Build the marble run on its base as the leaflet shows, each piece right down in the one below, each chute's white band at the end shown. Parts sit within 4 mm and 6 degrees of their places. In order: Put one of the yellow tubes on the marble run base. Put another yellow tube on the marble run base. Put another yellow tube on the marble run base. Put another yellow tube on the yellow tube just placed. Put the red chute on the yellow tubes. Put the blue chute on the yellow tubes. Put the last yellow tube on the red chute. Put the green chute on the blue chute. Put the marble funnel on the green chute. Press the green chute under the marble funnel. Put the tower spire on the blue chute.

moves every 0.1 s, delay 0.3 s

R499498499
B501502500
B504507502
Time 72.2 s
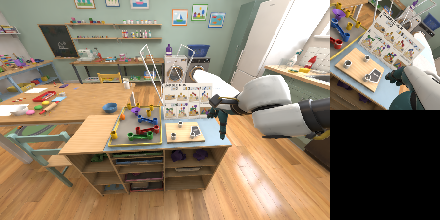C535 R548575333500600500494500600096t515488623i521606624m504606625r487607622l472604602e585485247 E497531

R497499500 B508514503
B511522505
B515530507
B519536508
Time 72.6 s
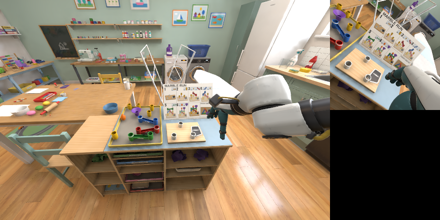C535 R548575333499600500494500600096t515488623i521606624m504606625r487607622l472604602e583485247 E497531

B522542509
B525548511
B527553512
B530558513
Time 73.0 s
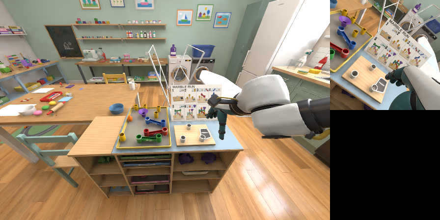C535 R548575333500600500494500600096t515488623i521606624m504606625r487607622l472604602e583485247 E497531

B531561514
B533565515
B534567515
B535567515
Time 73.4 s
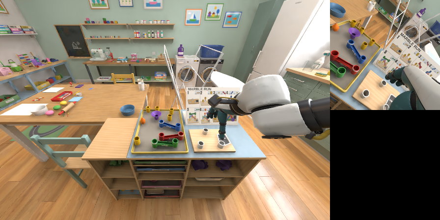C535 R548575333500600500494500600096t515488623i521606624m504606625r487607622l472604602e583485247 E497531

B534566515
B534566515
B533565515
B532562514
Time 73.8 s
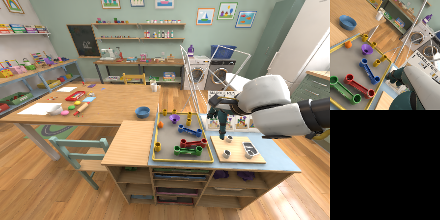C535 R548575333500600500494500600096t515488623i521606624m504606625r487607622l472604602e585485246 E497531

B530559513
B528555512
B525549511
B523544510
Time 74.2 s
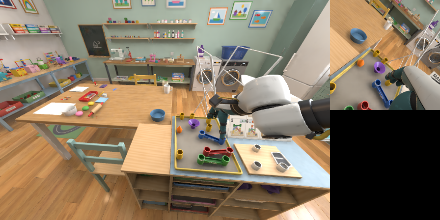C535 R548575333500600500494500600096t515488623i521606624m504606625r487607622l472604602e585485247 E497531

B520537509
B516531507
B513524506
B509517504
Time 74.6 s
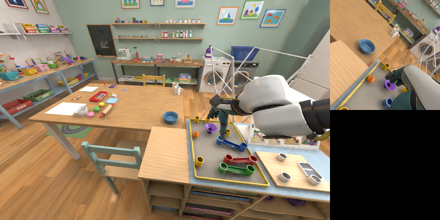C535 R549575332500600500494500600096t515488623i521606624m504606625r487607622l472604602e587486246 E497531

B505509502
hold
hold
hold
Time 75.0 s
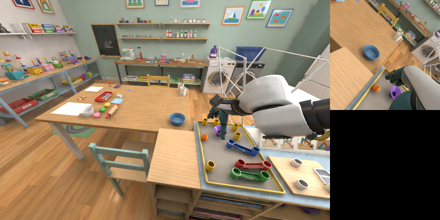C535 R549575332500600500494500600096t515488623i521606624m504606625r487607622l472604602e587486246 E497531

hold
hold
E498500
E483500
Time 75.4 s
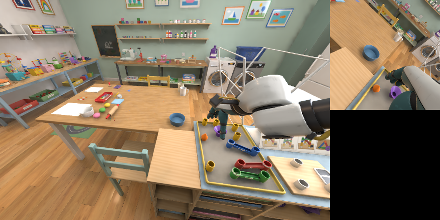C535 R548575333500600500494500600096t515488623i521606624m504606625r487607622l472604602e584485247 E497531

E455500
E420500
E388500
E366500
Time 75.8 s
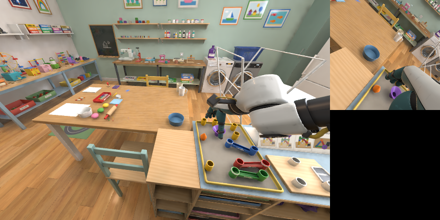C535 R542575335500600500488500599096t515488623i521606624m504606625r487607622l472604602e584485252 E494531

E360500
E369500
E393500
E428500
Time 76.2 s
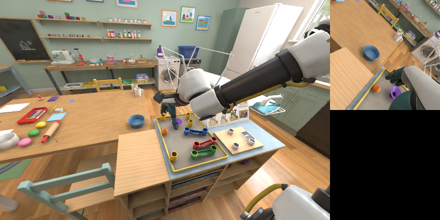C535 R485576344500600500442500582096t515488623i521606624m504606625r487607622l472604602e561486290 E465531

hold
hold
hold
hold
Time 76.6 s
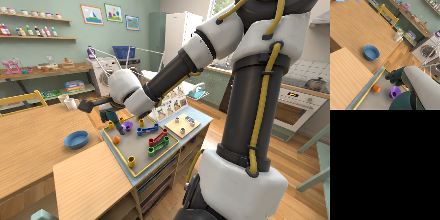C533 R444576332500600500417500555096t515488623i521606624m504606625r487607622l472604602e534486309 E444531

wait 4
Ri501500500r500487501l500497502
Ri502500500m501500500r500460494l502476507
Ri502500500m502500500r502439468l506444494
Rm502500500r503449451l507439465
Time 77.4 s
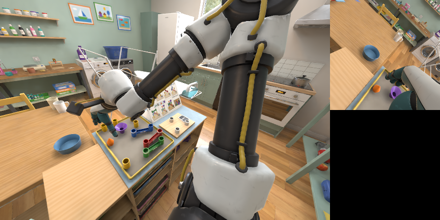C533 R442576331500600500416500554096t515488623i521606624m504606625r487604622l472604603e533486310 E443531

Rr502476453l504462454
Rr501495474l501490464
Rl500501488
Rl501500497
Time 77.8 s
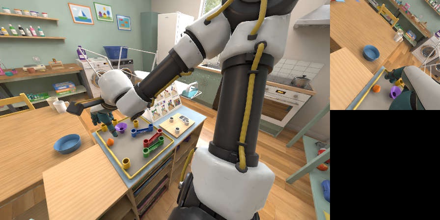C533 R442576331500600500416500554096t515488623i523606624m506606625r490540576l479538575e533486310 E443531

R500498499l501500498
R499497501500500501500
R498494503501501502500
R498491506501501503500l500501499
R497488510501501504500
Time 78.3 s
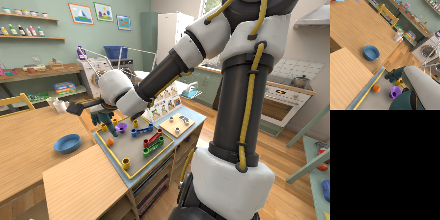C533 R442576331500600500416500554096t515488623i523606624m506606625r490540567l479538561e533487310 E443531

R497486513501501505500
R497483517502502506500
R498481520502503508500
R498478523503504509500
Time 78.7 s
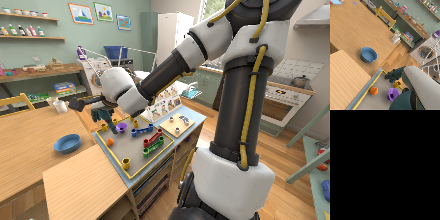C533 R441573334495600501416496555096t515488623i523606624m506606625r490540567l479539560e537489313 E443531

R500477526503505509500
R501477529503505509500
R503477532502505510500
R505478534501506511500
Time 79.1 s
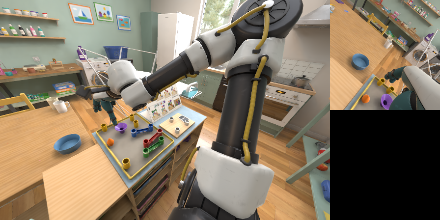C533 R439566343485599504420486558096t515488623i523606624m506606625r490540567l479539560e544496318 E443531

R507478537501508511500
R509481538501508510500
R511484539500509510500
R513488539499509510500
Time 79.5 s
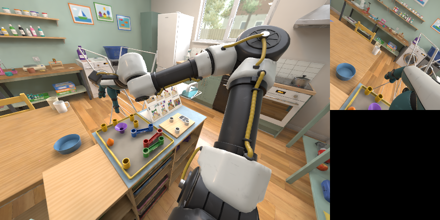C533 R441558356472596507427474563096t515488623i523606624m506606625r490540567l479539560e553510326 E443531

R515493540498509510500
R515498540497509509500
R515503538496510508500
R513508536495510507500
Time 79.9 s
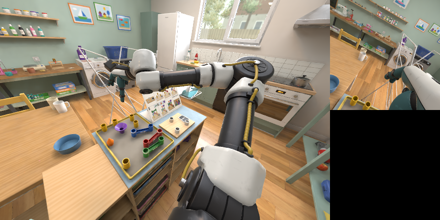C533 R445552373459591510441465572096t515488623i523606624m506606625r490540567l479539560e559527333 E443531

R511514533494509507500
R509519531493508506500
R506523527492507505500e485559509
R503526523492507504500e481555506
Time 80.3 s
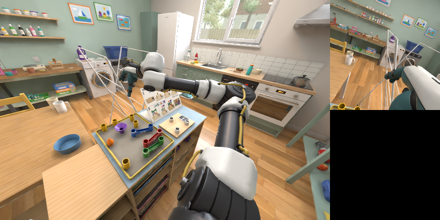C533 R450554386452587510452465580096t515488623i523606624m506606625r490540567l479539560e559548337 E443531

R499529518491506503500
R496531515491505502500
R493532511490503502500
R490532507490502502500
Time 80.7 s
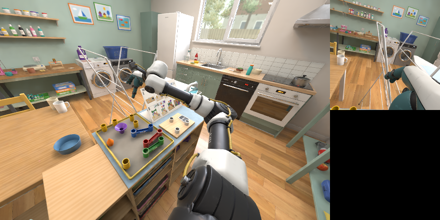C533 R452564396447585505462471588096t515488623i523606624m506606625r490540567l479539560e552570340 E443531

R488531502491502501500
R486529499491501501500
R485527497492500500500
R485525496492499500500
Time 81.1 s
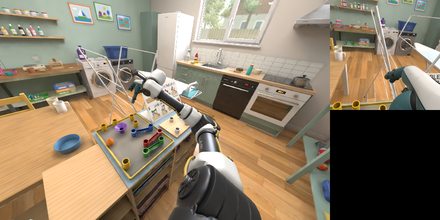C534 R449577400445583496466482592096t515488623i523606624m506606625r490540567l479539560e542584339 E443531

R485521494493499500500
R487518493494499500500
R488515492495499500500
R490512493496499500500
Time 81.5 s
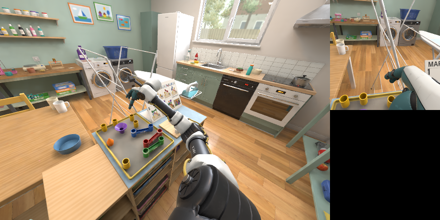C533 R444588399445582487466493594096t515488623i523606624m506606625r490540567l479539560e532593337 E443531

R492508494497499500500
R495504496
R497501497
R499499498
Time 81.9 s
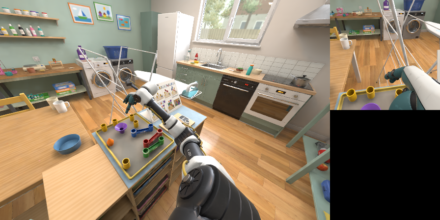C533 R439594397445581480465499594096t515488623i523606624m506606625r490540567l479539560e527597336 E443531

hold
hold
hold
hold
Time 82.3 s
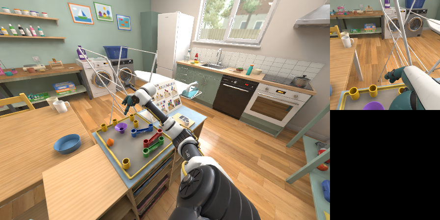C533 R438595396445581479465500593096t515488623i523606624m506606625r490540567l479539560e526598335 E443531

R501496497
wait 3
R499499499500501500500t500501500i501499500m500499500
R495506503499505501500t500512501i500485501m500488500
R489515509499510503500i500485501
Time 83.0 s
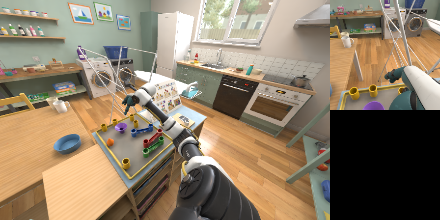C533 R438595396445581479465500594096t515488623i523606624m506606625r490540567l479539560e526598335 E443531

R481528518498514505500t500514501i500487500m500488500
R475536523499516506500t500511500i500489500m500488500
R472543526499517505500t500512500i500488500m500488500
R471543524500517505500t500512500i500495500m500488500
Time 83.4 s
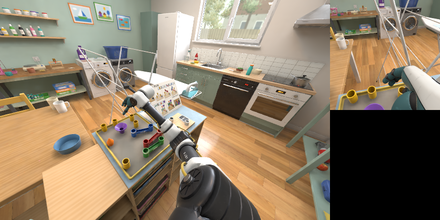C533 R434600400440579484475500597077t515500624i523590625m506594625r490540567l479539560e520603333 E443531

R474539520500515505500t500504500i500495500m500495500
R477535515501513504500t500503500m500495500
R483528510501510503500t500499500i500499500m500499500
R488520505501508502500t500508499i500497499m500495499r500501498l500500499
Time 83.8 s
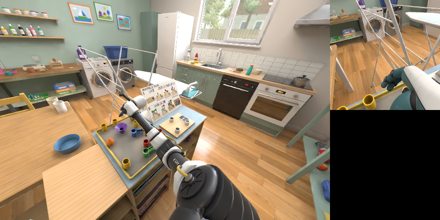C533 R423619411432574497497501600052t515513624i523580625m506581625r490540567l479539560e504609325 E443531

R494511501t500503500i500499500m500499500r500501500l501500500
Rt500507499i500496500m500496499r500500499l500500499
Rt500498500i500501500m500501500r500500501l500500501
R500498499i500501500
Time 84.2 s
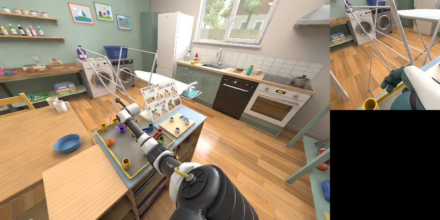C533 R418626413431572503506501600045t515517624i523577625m506577625r490540565l479539559e496610322 E443531

hold
hold
R493507499
R486516500
R479526500
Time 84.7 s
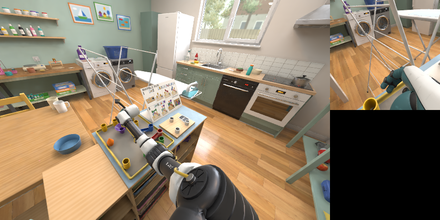C533 R418626413431572504506500600047t515516624i523578625m506578625r490540566l478539560e496610322 E443531

R479528500
R484524499
R490516499
R496507499
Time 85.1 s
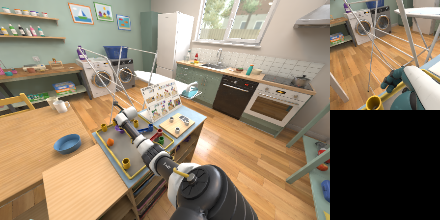C533 R413633414431572503506501600047t515516624i523578625m506578625r490540566l478539560e489608320 E443531

hold
hold
hold
Rt500505500i500495500m500496500
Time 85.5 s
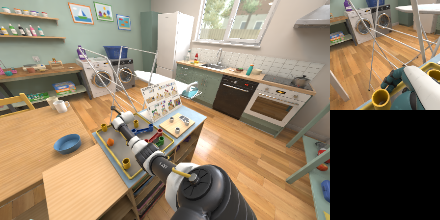C533 R409640414431572504506500600047t515516624i523578625m506578625r490540566l478539560e485607319 E443531

hold
Rm500496500
Rt500504500i500496500m500496500
Ri500496500m500496500
Rt500503500i500496500m500496500
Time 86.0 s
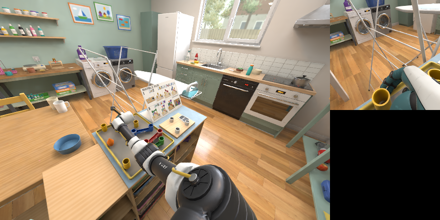C533 R409640414431572504506500600038t515520624i523573625m506574625r490540566l478539560e485607319 E443531

Rt500503500i500496500m500496500
Rt500499500i501500500m500496500
Rt500501500m501500500
Rt500507499i500498499m500499499r500500499l501500499
Rt501513498i499495499m500497499r500500497l501500497
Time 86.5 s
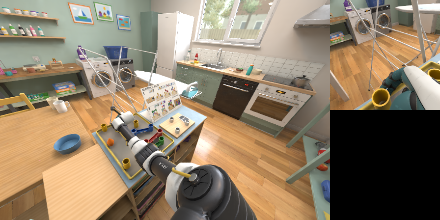C533 R409640414431572504506500600032t515522624i524569625m506569625r490540566l478539560e485607319 E443531

Rt500508498i499496499m500497499
Rt500508498i499495499m500496499r500500497l501500497
Rr500500497l501500497
Rt501509498i499494499m500495498r500500497
